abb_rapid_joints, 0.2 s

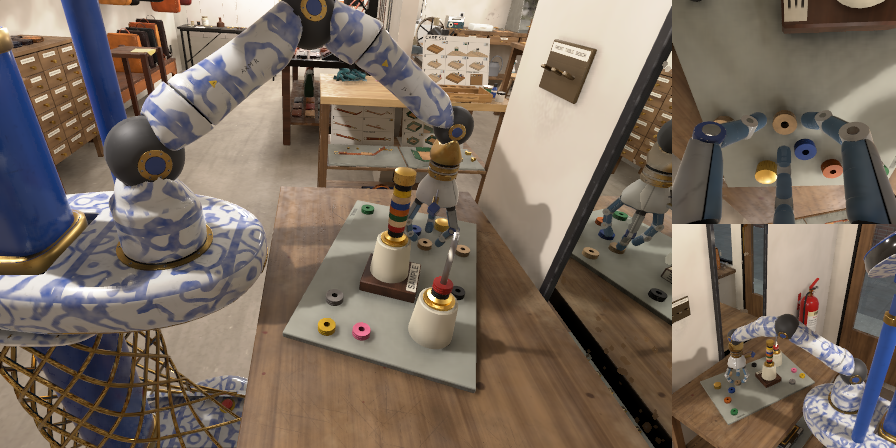R joints -34 51 -30 84 30 54 -134, 580 140 907, -1 1 -100, -64 77 1, 46, tips 0 -31 146, 27 15 146, -27 15 147. Torso joints 579. Base. Camera 323 -561 1382, 6 84 -54, 100 -3 6
MoveAbsJ [-34.3,50.9,-30.4,83.8,29.7,53.8,-134.5], vmax, fine, tool0;
g_MoveTo 45.6;
Set_thumb [0.0,-30.9,146.5];
Set_index [26.8,15.3,146.5];
Set_middle [-26.5,15.4,146.8];
Set_torso [578.6];
Set_base [0.0,0.0,0.0];

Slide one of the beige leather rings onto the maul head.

MoveAbsJ [-33.7,52.3,-29.4,84.1,30.2,51.9,-134.9], vmax, fine, tool0;
g_MoveTo 44.5;
Set_thumb [0.0,-30.0,146.5];
Set_index [25.8,14.7,146.4];
Set_middle [-25.1,14.4,146.8];
Set_base [0.1,-0.2,0.0];
